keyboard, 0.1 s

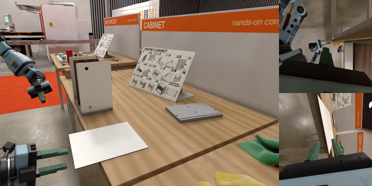R -231 373 449, 81 20 56, 17 -98 12, 40. L -492 344 854, 51 34 -79, 86 -26 44, 0. Base. Camera 1139, 0 33 94, 100 -1 0

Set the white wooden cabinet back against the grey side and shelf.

R> d8 f1 w6 i2 l2
